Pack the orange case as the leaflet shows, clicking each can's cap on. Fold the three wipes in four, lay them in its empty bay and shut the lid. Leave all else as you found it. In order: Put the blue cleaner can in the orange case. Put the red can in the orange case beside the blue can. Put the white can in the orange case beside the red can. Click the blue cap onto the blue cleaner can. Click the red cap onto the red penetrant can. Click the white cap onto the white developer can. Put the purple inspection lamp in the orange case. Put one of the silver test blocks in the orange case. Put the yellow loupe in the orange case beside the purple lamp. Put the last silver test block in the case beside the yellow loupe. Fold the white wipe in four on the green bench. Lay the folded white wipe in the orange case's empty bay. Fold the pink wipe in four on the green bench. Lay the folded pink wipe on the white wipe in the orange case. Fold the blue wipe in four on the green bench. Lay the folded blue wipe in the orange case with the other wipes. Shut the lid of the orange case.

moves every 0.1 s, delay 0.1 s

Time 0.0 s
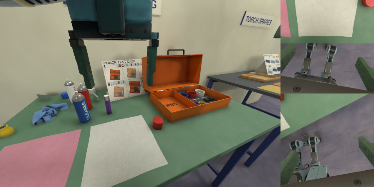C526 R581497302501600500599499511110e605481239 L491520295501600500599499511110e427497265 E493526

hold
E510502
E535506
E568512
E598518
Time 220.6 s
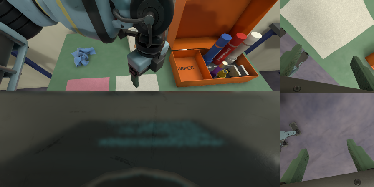C566 R668579220500600500595500469071e618535164 L506576298500600500574500567090e428526307 E500566

B484523516
B486520514
B488517512
B490514510
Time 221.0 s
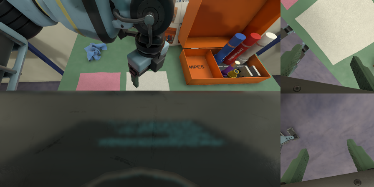C566 R668579220500600500595500469071e619535164 L506576298500600500574500567090e430526309 E500566

B492511508
B494508506
B497504503
hold
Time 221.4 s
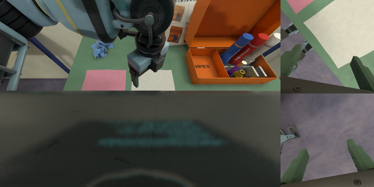C566 R668579220500600500595500469071e619535164 L506576298500600500574500567090e430526309 E500566

hold
hold
hold
hold
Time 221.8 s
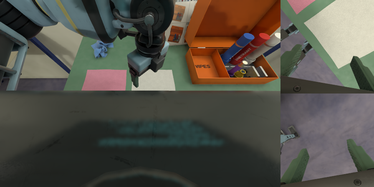C566 R668579220500600500595500469071e619535164 L506576298499600500574500567090e430526309 E500566

E500494
E500474
E500446
E500424
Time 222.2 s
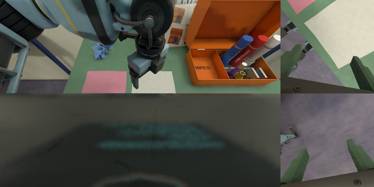C563 R668580219500600500595500469071e619536163 L506577297499600500574500567090e430527308 E500563

E500421
E500441
hold
hold
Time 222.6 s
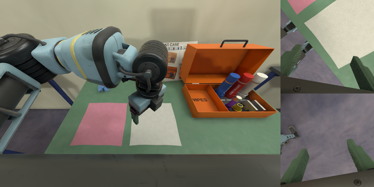C547 R668585216500600500595500469071e619542159 L506583294499600500574500567090e430533304 E500547

hold
hold
hold
hold
R494502506500497500500 L499502500500499500500
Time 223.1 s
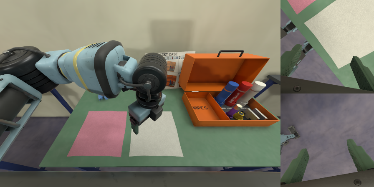C544 R668586215500600500595500469071e619543159 L506584293499600500574500567090e430534304 E500544

R486504514500494500497 L498504499500497500496
R478505523500491500500 L498507498500495500500
R472506528500488500500 L497508498500494500500
R469508531500486500500e508504507 L496509498500494500500
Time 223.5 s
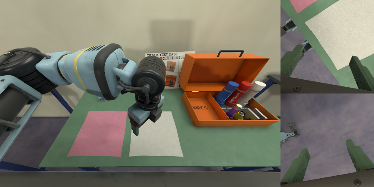C544 R659588224500600500598500481068e620543160 L505586292499600500569500572086e429535304 E500544

R469508531500486500500e511505510 L496510497500494500496
R469508531500487500500e513504513 L497510497500494500500
R470508530500487501496 L497509498500494500500
R470508530501486501500 L497509498500493500500
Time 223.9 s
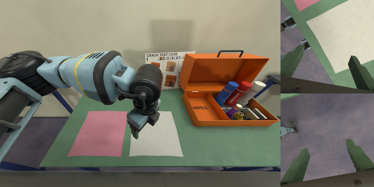C544 R648592236500600499600499499068e624544164 L504590292499600500564500577082e428536304 E500544

R469508531501487500500 L496509497500493500495
R469508531500487500500e519502526 L496509497500494500500
R469508531500486500497e520503530 L497509498500494500500
R470507531500486500500e519502531 L497509498500494500500
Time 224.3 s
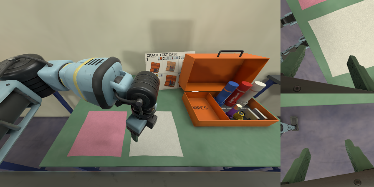C544 R633596252501600500598500522061e634545176 L502594290499600500555500584077e426539304 E500544

R470507530500487501500e519501534 L497509497500494500496
R469508528500487501500e517501535 L496509497500494500500
R469508526501486500500e515500535 L497508498500494499500
R468510522500485500500e513502535 L496511498500493500500
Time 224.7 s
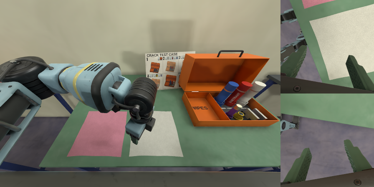C544 R620599264500600499591500542061e641545192 L501598289500600499547501588073e425541304 E500544

R468508519501485500497 L496508498501493500496
R467509516500485501500 L496510497500494500500
R467509515500485501500 L497508497500494500497
R467509515500484500500 L497509497500494500500
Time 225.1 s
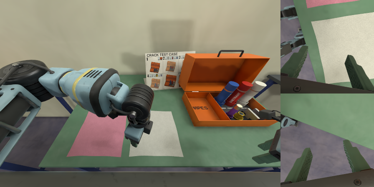C544 R607603272500600500579500561058e645545207 L499602288500600500538500593066e424543304 E500544

R467509515501484500497 L497509498500494500500
R467509515501485500500 L496509498500494500500
R467509514500485500500 L496509498500493500496
R467509515500485501500 L497509498500493500500
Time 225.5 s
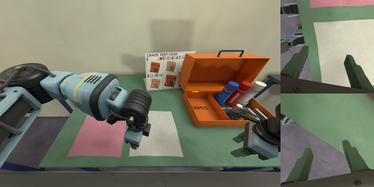C544 R592607279501600500563499578055e646548226 L497606287500600500528500596062e422545304 E500544

R467510515500484501500 L497509498500494499500
R467509515500484500500e491506546 L497509497500494499500
R467509514500485500497e488505545 L496509497500494500495
R467509510500485500500 L496509498500494500500
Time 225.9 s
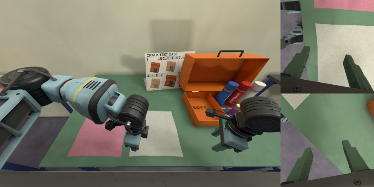C544 R578611286500600500543500590052e643551246 L496610286500600500519500598057e421547304 E500544

R467510504500485500500 L496510497500494500500
R466509499501485501500 L497509497500493500500
R465509494500484501500 L497509497500493500496
R465509491500484500500 L497509498500494500500
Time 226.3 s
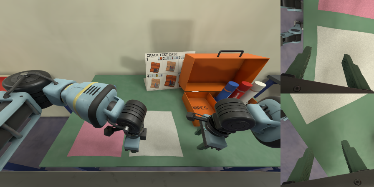C544 R566615287500600500524500597052e637554258 L495614285500600500511500599053e420550303 E500544

R467509491500485500500e478507533 L497508498500494500500
R473507493500488500500 L497507498500495500500
R481505495500492500500 L498505498500497500500
R490503497500496501500 L499503499500498500500
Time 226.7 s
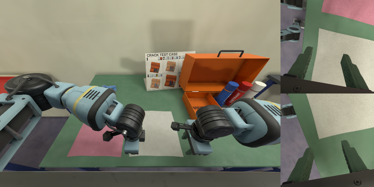C544 R552618283501600500503500600052e627558274 L494617284500600500502500600053e419552303 E500544

R497501499
hold
R500500500500500500500
hold
R500505500 L499505500
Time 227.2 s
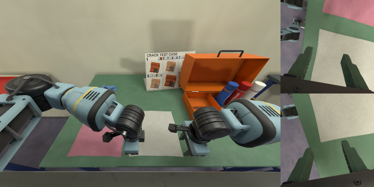C544 R551619283500600500501500600052e626558274 L493618284500600500501500600053e419552303 E500544

R500511500 L499511500500500500497
R500518500 L498518499e500507499
R500522500 L497522499
R500524500 L497524499
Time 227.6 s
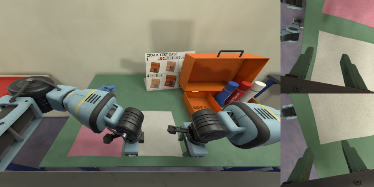C544 R551623283500600500502500600052e626561274 L493622284500600500501500600050e419555303 E500544

R500525500 L496524499
R499523500 L496522499
R500521500 L497520499
R500515500 L499515500
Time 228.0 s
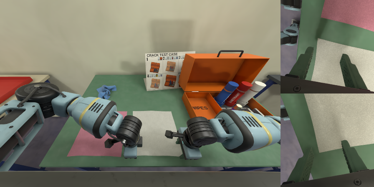C544 R551635283500600500501500600052e625567273 L491633284500600500501500600050e418562302 E500544

R500509500 L500509500
R500507500 L500506500
R500507500 L500506500
R499505500 L500505500
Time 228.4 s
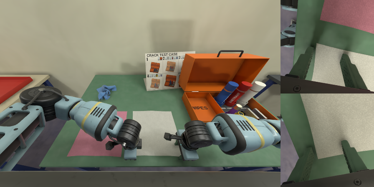C544 R551640283501600500501500600052e625569273 L491638284500600500501500600050e418564301 E500544

R499503500 L500504500
L500504500500501500500
R500503500500500501500
hold
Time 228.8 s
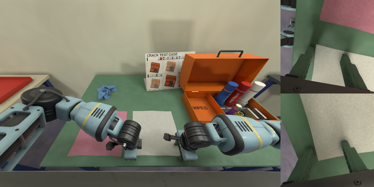C544 R551640284501600500501500600052e625569273 L491638284500600501502499600050e418564301 E500544

hold
R500503500500500500493 L500503500499500500495
hold
hold
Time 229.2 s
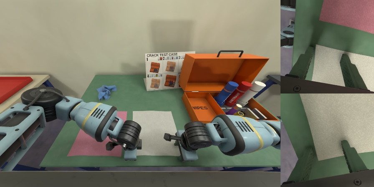C544 R551640283500600501501499600045e625569273 L491638284500600501502499600045e418564301 E500544

L500503499
hold
hold
R500503501500500500495 L500503499499500500495
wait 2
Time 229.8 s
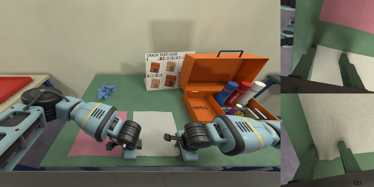C544 R551640283501600501501499600040e625569273 L491638284500600501502499600041e418564301 E500544

L500503499499500500497
hold
hold
R500503500500500501495 L500503499498500500497
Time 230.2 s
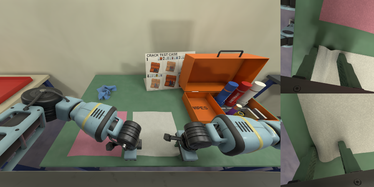C544 R551640283501600501501499600040e625569273 L491638284500600502502498600038e418564301 E500544

hold
hold
R501503501499500500500
hold
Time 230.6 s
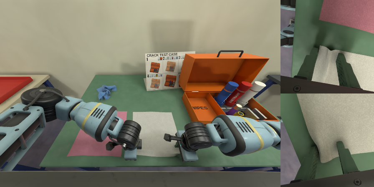C544 R551640283500600501501499600035e625569273 L491638284500600501502499600035e418564301 E500544

hold
R500503500500500500495 L500503499499500500495
hold
hold
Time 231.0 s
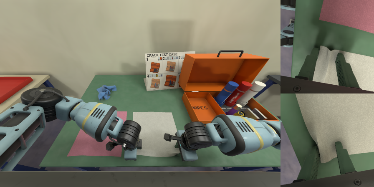C544 R551640283500600501501499600030e625569273 L491638284501600501501499600030e418564301 E500544

L499502499
R501502499499500500495 L499502499499500501495
hold
L500502499499500500497
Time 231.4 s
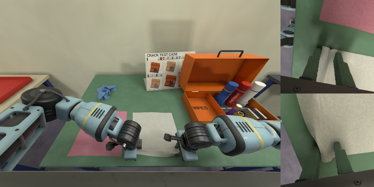C544 R551640283500600501501499600025e625569273 L491638284500600501501499600026e418564301 E500544

hold
hold
hold
R500502500499501500495 L500502500500500500497
hold
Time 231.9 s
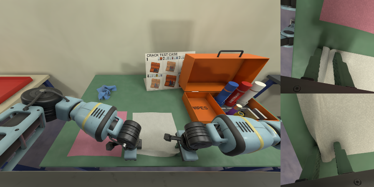C544 R551640283500600501501499600025e625569273 L491638284500600501501499600020e418564301 E500544

hold
hold
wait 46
R501502499500500500495 L500502499499500500495
hold
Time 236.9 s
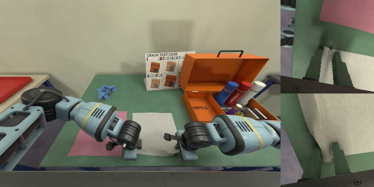C544 R551640284500600501502499600018e625569273 L491638284500600501501499600020e418564301 E500544

R500502499499500500497
hold
R500502499499500500497 L499502500500500500495
hold
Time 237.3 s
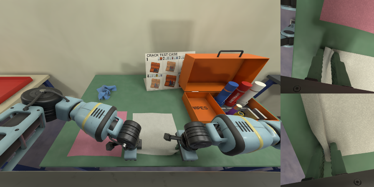C544 R551640283501600501501499600011e625569273 L491638284500600500502500600013e418564301 E500544

hold
hold
R500502500500500500496 L500502500499500501495
hold
